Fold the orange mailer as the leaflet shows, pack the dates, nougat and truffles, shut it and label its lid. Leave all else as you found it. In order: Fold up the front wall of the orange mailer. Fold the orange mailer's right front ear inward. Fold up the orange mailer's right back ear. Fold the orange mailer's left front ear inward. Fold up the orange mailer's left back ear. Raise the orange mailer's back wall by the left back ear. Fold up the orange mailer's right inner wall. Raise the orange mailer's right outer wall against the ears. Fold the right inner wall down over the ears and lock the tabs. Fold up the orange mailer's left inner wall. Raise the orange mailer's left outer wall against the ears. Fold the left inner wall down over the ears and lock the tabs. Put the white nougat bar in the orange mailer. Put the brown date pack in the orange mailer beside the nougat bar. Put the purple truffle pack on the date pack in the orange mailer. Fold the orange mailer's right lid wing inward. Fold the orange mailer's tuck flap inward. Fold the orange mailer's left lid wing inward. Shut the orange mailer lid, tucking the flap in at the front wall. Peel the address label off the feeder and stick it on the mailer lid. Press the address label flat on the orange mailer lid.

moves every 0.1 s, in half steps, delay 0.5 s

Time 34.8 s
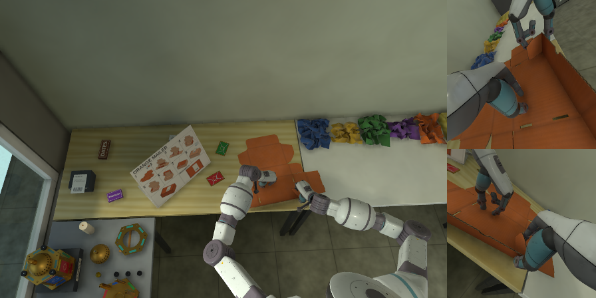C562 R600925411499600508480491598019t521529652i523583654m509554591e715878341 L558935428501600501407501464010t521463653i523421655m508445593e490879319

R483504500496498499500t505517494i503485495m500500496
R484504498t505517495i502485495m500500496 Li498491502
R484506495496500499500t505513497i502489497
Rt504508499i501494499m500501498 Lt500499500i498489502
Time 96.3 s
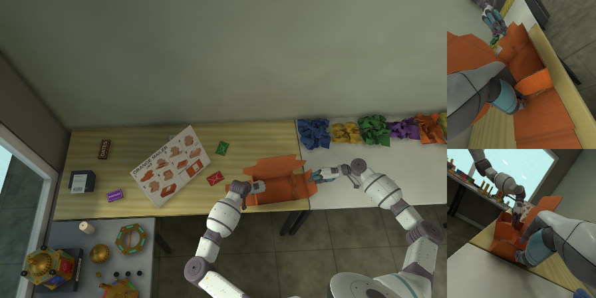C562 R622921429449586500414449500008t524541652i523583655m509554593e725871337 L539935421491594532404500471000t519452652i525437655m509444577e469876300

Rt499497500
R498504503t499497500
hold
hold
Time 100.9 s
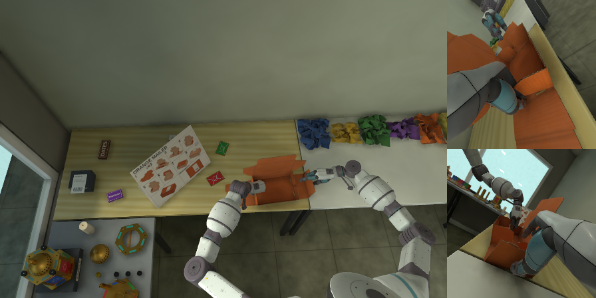C562 R615924428439579499421439499054t521507653i522609655m509554593e718879336 L539935421491594532404500471000t519452652i525436655m509444577e469876300

R474504498
R480502500
R487496500
R490492500t502505501
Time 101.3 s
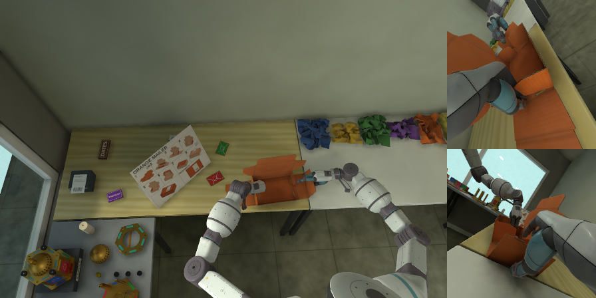C562 R612928428436577499423436500057t521505653i522611655m509554593e715882336 L539935421491594532404500471000t519452652i525436655m509444577e469876300

R490488503t502507501
R489482502t502509502
R489476502t502511502m499500500
R487476500t502513502
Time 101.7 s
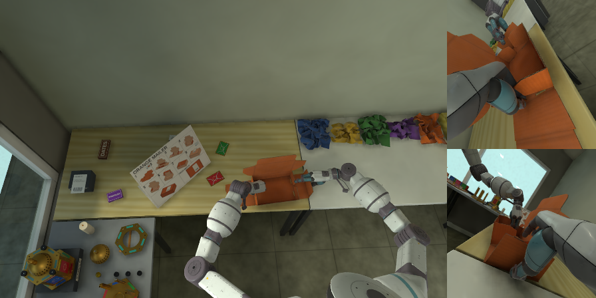C562 R609927428437578499422437500063t520500653i522611655m509554593e715881337 L539935421491594532404500471000t519452652i525437655m509444577e469876300

R484478501t502515501
R484488501t502516501m500500499
R489496502t502517501
Rt502518501e499500502
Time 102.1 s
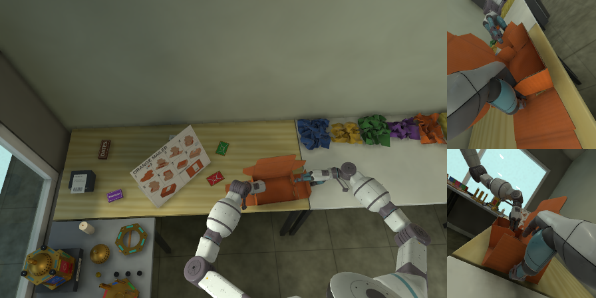C562 R608923427437577499423437500065t521497653i522611655m509554593e716880337 L539935421491594532404500471000t519452652i525436655m509444577e469876300

Rt502519501
Rt502519500m501499499
Rt502520500
Rt502521500
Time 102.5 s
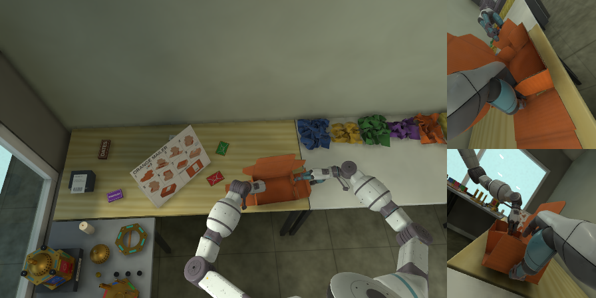C562 R607919427437578500422437500064t521499653i522611655m508555593e717879337 L539935421491594531404500471000t518453652i525437655m509444578e469876300

Rt502521500m500498500
Rt502521500
Rt502519501i500503500m500498501
R488502503t501515502i500507500
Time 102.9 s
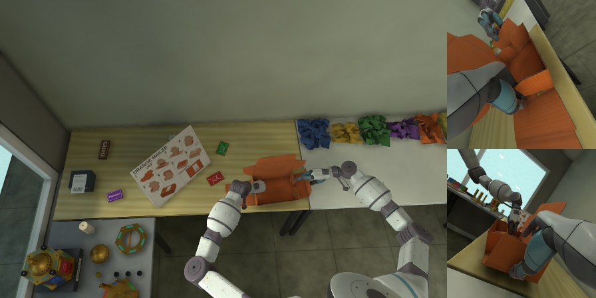C562 R608919427437578500422437499062t521500653i522611655m509555592e717879338 L539935421491594531404500471000t518453652i525437655m509444578e469876300

R486502502t501514502m500498501
R486500502t501514502
R486500502t501514502
R485500504499502504500t501510503i500504500
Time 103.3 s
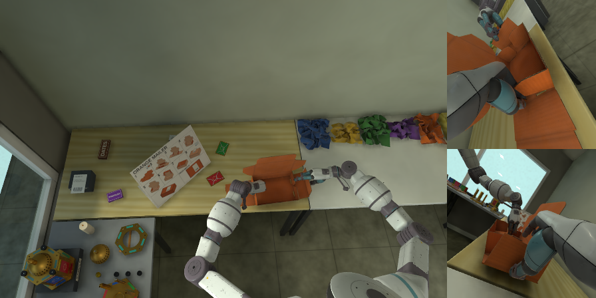C562 R608919427437578500422437499062t522501653i522612655m509555592e718878338 L539935421491594531404500471000t518453652i525437655m509444578e469876300

R485502504t501506503i500507499
R483500502t501505502m500499498
R486496502t501501501m500501499
R489496502t501498500i500501500m500501500
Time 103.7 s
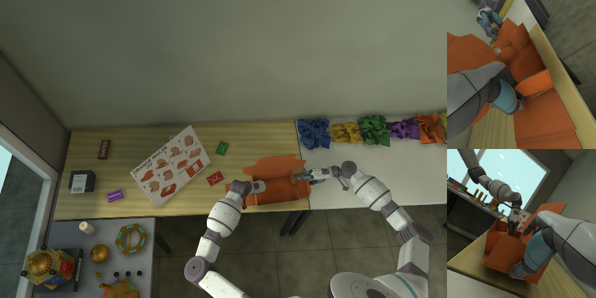C562 R607918427437578499422437500066t521499653i522618655m509554594e718878338 L539935421490594531404500471000t518453652i525437655m509444578e469876300

R490496503t501496499
R490496503t500496499
R488492503t500496499
R482488501t500496499
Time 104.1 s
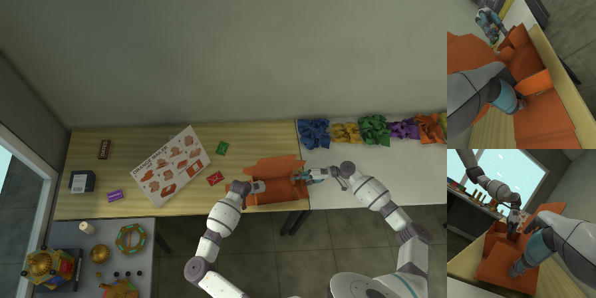C562 R604917427436577500423436500068t522501656i521624654m509553592e717879338 L539935421490594532404500471000t518453652i525437655m509444578e469876300

R476482502t500497499
R473482500t500498499
R473486500
R482496501
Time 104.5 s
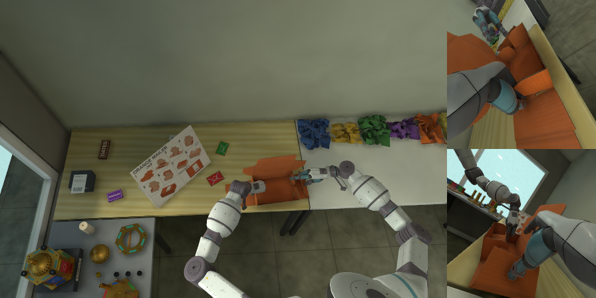C562 R603916427436577500423436500074t522495654i521625654m509554593e717879338 L539935421490594532404500471000t518453652i525437655m509444578e469876300

hold
hold
R505504504t500502501i500499500e504494501
R525506506499500504500t500503501i500498500e512498494
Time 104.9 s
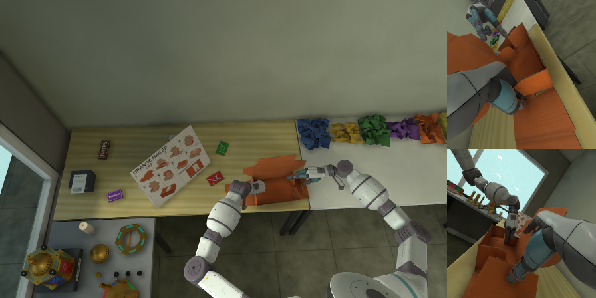C562 R598911426436577500423436500079t522490653i521625654m509554593e715878339 L539935421490594532404500471000t518453652i525437655m509444578e469876300

R548510509500500507500t500504501e518504483
R561518508500500510500e515514476
R562520511500500513500e510516477
R554532511499500514500e501522478
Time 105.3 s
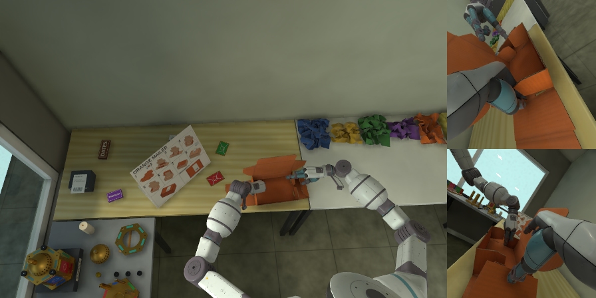C562 R597911426436577500423436500079t522490653i521624654m509554593e715878340 L539935421490594532404500471000t518453652i525437655m509444578e469876300

R544544508498500516500t500499500e490528483
R525556506498500513500
R506558505500500510500
R496542502e472530491
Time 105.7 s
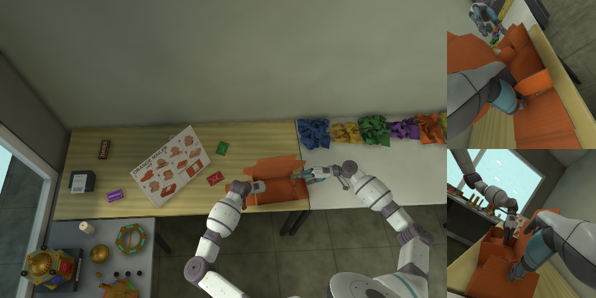C562 R608913427431572500428431500074t522494654i521623654m509554593e719879336 L539935421490594532404500471000t518453652i525437655m509444578e469876300

hold
hold
hold
R488506503
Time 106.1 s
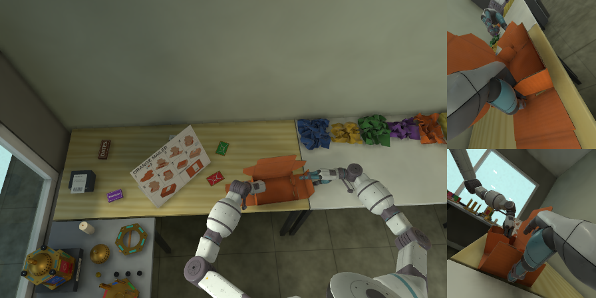C562 R615922428424565500435424500075t522493654i521623654m509554593e715886333 L539935421490594532404500471000t518453652i525437655m509444578e469876300

R476506502
R468506499
R470506500t500499499
R477500500499500502500t500500499
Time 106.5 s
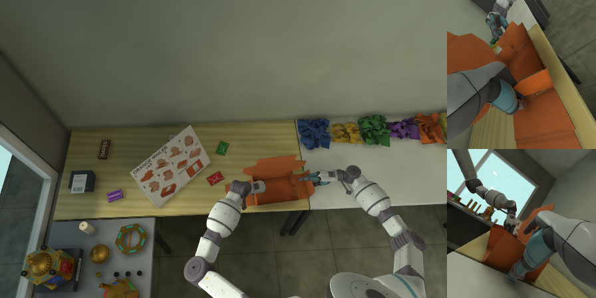C562 R614924428424565500435424500075t522493654i521623654m509554593e713888332 L539935421490594532404500471000t518453652i525437655m509444578e469876300

R482492501t500502500
R484484501t500505501
R486478502t501508502
R483478500499500502500t501510502e506492505
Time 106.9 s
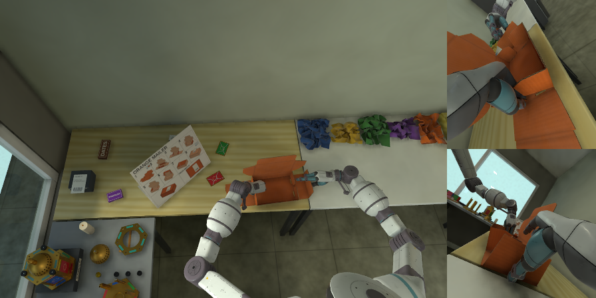C562 R610924427424565500435424500078t521491653i521623654m509554593e712889332 L539935421490594532404500471000t518453652i525437655m509444578e469876300

R480478500498500499500t501511503
R482486501t502511503
Rt502512503
Rt502512503
